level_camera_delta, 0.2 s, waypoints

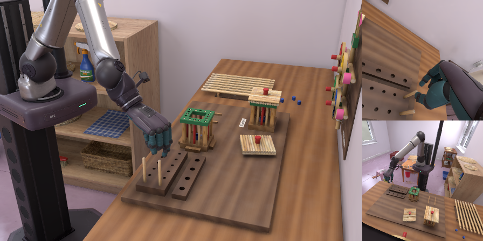R -59 536 886, 7 100 -4, 86 -8 -50, 7, tips 15 31 124, 15 62 126, 7 43 74, -10 40 66, -22 39 60. Base. Camera 684, 0 45 89, 100 0 0

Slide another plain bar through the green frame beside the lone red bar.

R499502496500501499499t500500500i500500500m500499499r500500500l500500500 B500500500
